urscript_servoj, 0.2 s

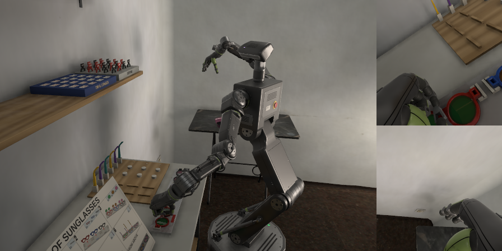R joints 118 43 -78 100 -95 97 -124, 480 -178 453, 0 0 -100, 100 0 0, 96, tips 15 -12 123, 21 106 124, 4 106 125, -13 107 122, -28 104 102. L joints -37 48 93 40 71 -80 -64, 11 777 26, 6 -12 -99, -88 -48 0, 9, tips 18 -29 106, 18 -62 108, 6 -44 69, -10 -41 61, -21 -40 56. Torso joints 453. Base. Camera -700 1477 782, 60 -72 -34, -77 -64 1
servoj([2.0633, 0.7584, -1.3529, 1.7462, -1.6601, 1.7006, -2.1707]) # right
rq_move(0) # right
set_thumb([0.015, -0.012, 0.123]) # right
set_index([0.021, 0.106, 0.124]) # right
set_middle([0.004, 0.106, 0.125]) # right
set_ring([-0.013, 0.107, 0.122]) # right
set_little([-0.028, 0.104, 0.102]) # right
servoj([-0.6407, 0.8462, 1.6195, 0.7024, 1.2390, -1.3984, -1.1149]) # left
rq_move(232) # left
set_thumb([0.018, -0.029, 0.106]) # left
set_index([0.018, -0.062, 0.108]) # left
set_middle([0.006, -0.044, 0.069]) # left
set_ring([-0.010, -0.041, 0.061]) # left
set_little([-0.021, -0.040, 0.056]) # left
set_torso([0.453])
set_base([0.000, 0.000, 0.0000])

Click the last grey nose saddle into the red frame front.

servoj([-0.6254, 0.8598, 1.6047, 0.6523, 1.2363, -1.3852, -1.1498]) # left
rq_move(237) # left
set_thumb([0.017, -0.030, 0.105]) # left
set_index([0.018, -0.061, 0.107]) # left
set_middle([0.006, -0.044, 0.070]) # left
set_base([0.000, 0.000, -0.0001])
